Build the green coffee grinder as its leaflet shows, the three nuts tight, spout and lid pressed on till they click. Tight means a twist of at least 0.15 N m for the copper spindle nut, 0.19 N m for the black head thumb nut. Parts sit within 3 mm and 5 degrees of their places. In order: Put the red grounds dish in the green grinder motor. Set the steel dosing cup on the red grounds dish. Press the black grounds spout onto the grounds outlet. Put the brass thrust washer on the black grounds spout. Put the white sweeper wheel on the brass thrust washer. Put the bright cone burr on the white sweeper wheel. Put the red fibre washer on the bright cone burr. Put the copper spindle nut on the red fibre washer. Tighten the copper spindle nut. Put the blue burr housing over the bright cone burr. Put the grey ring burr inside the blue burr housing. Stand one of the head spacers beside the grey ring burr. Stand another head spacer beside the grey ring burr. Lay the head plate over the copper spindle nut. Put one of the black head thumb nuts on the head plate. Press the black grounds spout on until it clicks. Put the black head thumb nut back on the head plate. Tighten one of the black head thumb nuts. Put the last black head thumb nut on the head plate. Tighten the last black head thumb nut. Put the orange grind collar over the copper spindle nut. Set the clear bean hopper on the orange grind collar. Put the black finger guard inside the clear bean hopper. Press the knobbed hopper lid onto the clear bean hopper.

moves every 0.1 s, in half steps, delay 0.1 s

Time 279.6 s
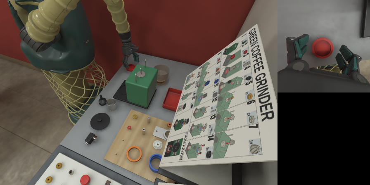C548 R480672476514598485428500430093e457519414

Re499500502
hold
R499502502
R500510500
R503518497
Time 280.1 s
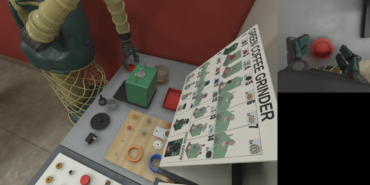C548 R480673476514598485428500430093e457520414

R504522495
R503520497e513516503
R501516498e512514502
R501514498e507510503
R501510498e505506504
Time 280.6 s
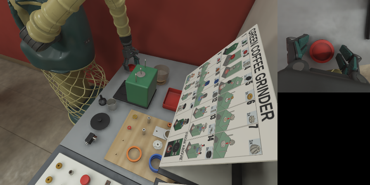C548 R481678475514598485428500431093e460523415

Re502502501
hold
R498498499498500499474
R500498500
hold
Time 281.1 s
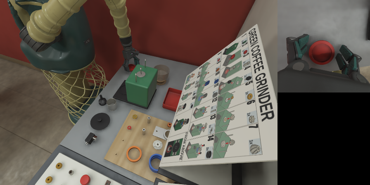C548 R481679474515598485428500431088e460523416

hold
hold
hold
R498490493500498500500
R498482480500496500500
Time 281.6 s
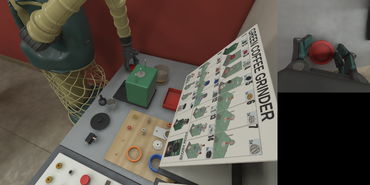C548 R481678474515598485429500430078e460523416

R496480453500490500500e474484449
R493484428500484500500
R491484408500480500500
R491478403500478500500e442474415
R490472400499474502500e432472409
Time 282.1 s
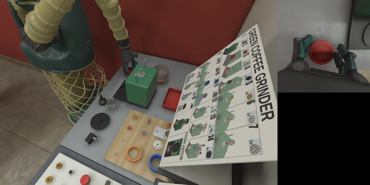C548 R479673454517598488440500420078e448517397

R492470401499472502500e427472416
R495468404498476499500e423472423
R497468411498484499500e424474434
R499474425497488500500e436480446
R500482439497492500500e453490460
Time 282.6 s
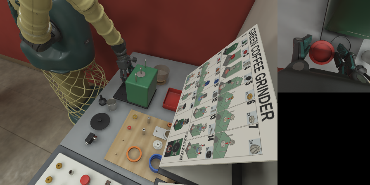C548 R477665430520598491458500409078e428510376

R502500463499494502500e479500478
R503512484
R503512497
hold
hold
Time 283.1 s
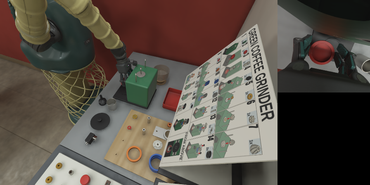C548 R478666424519598491460500408078e426511373

hold
R502500501
hold
hold
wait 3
R500502497
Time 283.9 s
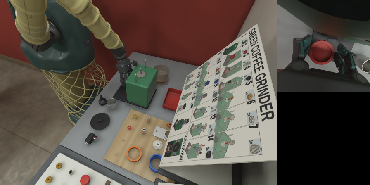C548 R478666424519598491460500408078e426511373

R498504493
R498504490
R498504490
R499504492
R499506492
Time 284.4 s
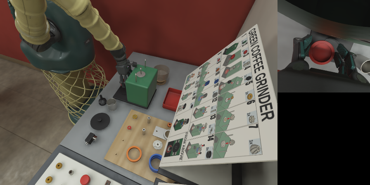C548 R477667422519598491460500408078e426512372

R498506490
R498504490
R498504493
R498504493
R499504492
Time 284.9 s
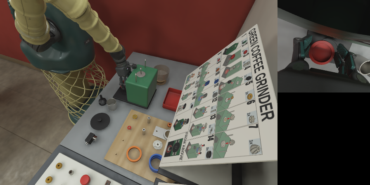C548 R477669420519598491460500408078e425513370

R498504490
R498506490
R498506490
R499504492
R499504492
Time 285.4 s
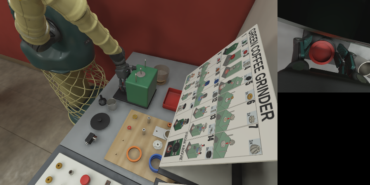C548 R476670417519598492460500408078e425514369

R499504492
R499504492
R498506493
R498508493
R498508496
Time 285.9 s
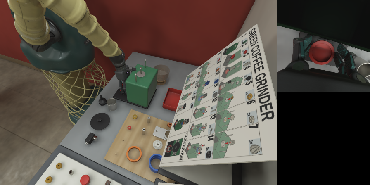C548 R476672415519598491460500408078e425515367

R500508500
R500508500
R500508500
R500506500
R500506500
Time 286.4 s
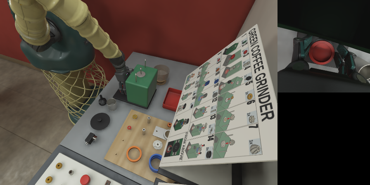C548 R476674414519598491460500408078e426517366

R500506500
R500506500
R500500500
hold
hold
hold
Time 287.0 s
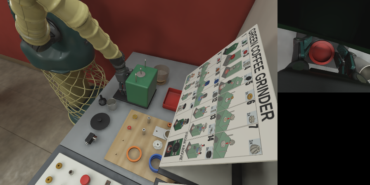C548 R476675414519598492460500408078e426517366

hold
hold
R500500500498500499514
R500500500498500499513
hold
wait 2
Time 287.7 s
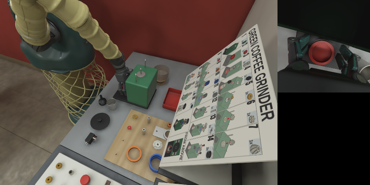C548 R476675414520598491460500408091e426518366

hold
R497486500
R491474498500498500500
R474470487500494500500
R462470474500490500481
R449464462500484500500
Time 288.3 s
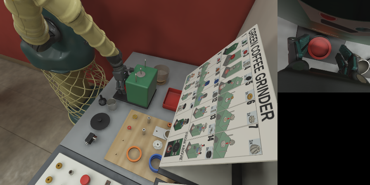C548 R471669411520598492464500407088e417512365

R439458451500482500500
R441464440500482500500
R450474432500482503500
R459486426500482503500e413484477
R466492427499484502500e422494476
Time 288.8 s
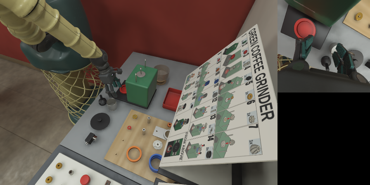C548 R456661395521598497481501402072e390504357

R474496436499486502500e441496484
R484498449499488502500e462498490
R495508471e489504491
R502516488497498500500
R503512497
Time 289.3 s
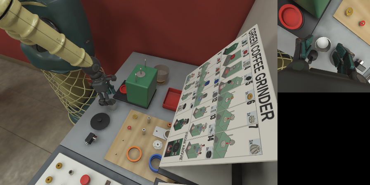C548 R453662384521598498490500401072e382505353

hold
hold
hold
hold
R504514501
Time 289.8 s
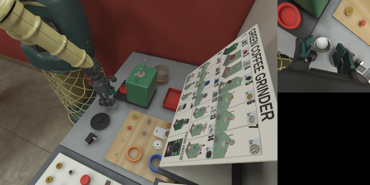C548 R453662383521598498490500401072e382505353

R509530502
R510534503
R509530502
R506526499
R504520501
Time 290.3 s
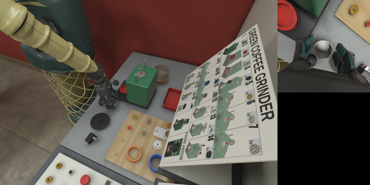C548 R455670384521598498490500401072e390512349

R502512501
R502504501
hold
R500498500500500500474
hold
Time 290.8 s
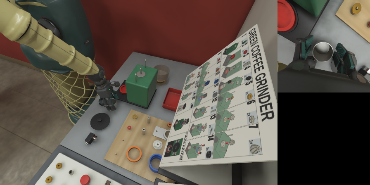C548 R455672384521598498490500401067e390514347

R499500502
hold
hold
hold
R503488503
R505472507
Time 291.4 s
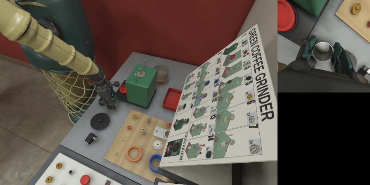C548 R455672384521598498490500401056e390513348

R515458517
R526452528
R535448543500506500500e513462544
R537450556502512501500e518466545
R535460569500520500500e537468556
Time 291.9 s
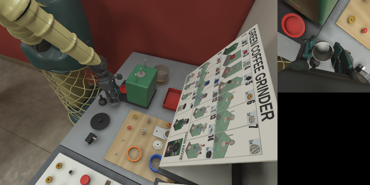C548 R461660391521598497487500401056e393502360

R534474579500526500500
R536486580501526498500
R536494573501522498500
R529504559503516500500e556500548
R523514544503512500500e549508532
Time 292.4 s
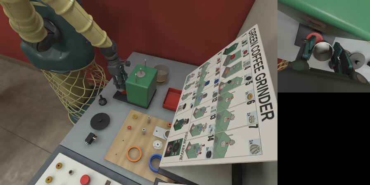C548 R471655411520598492466499406056e409497378

R514520524501508498500e539510518
R505518509e525508510
hold
R498502499
hold
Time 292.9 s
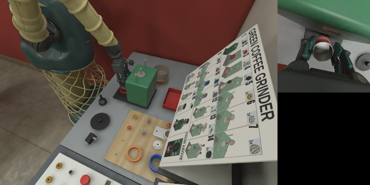C548 R473659416520598492461500408056e416499381

hold
hold
hold
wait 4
R500504500
R500508500
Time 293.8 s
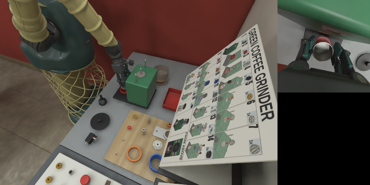C548 R473659415520598492461500408056e416499381

R502510501
R502510501498500499500
R499510502
R499510502
R500510500
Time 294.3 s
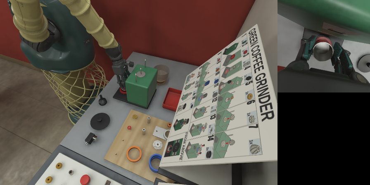C548 R473662415520598491461500408056e419500382

R500510500
R499510502
R499510502
R500508500
R500508500
